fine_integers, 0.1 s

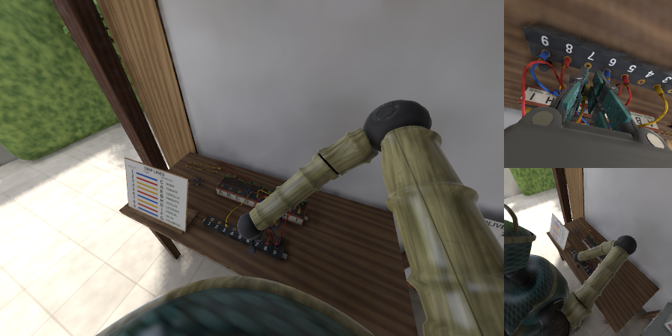R 484 156 110, 36 0 -93, 1 100 1, 12. Base. Head 23 42. Camera 127 32 859, 69 29 -66, 39 -92 0
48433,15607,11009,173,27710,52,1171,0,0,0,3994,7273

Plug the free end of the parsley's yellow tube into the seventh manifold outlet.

47765,15419,8893,169,27517,37,15,-7,3,-1,3989,7273
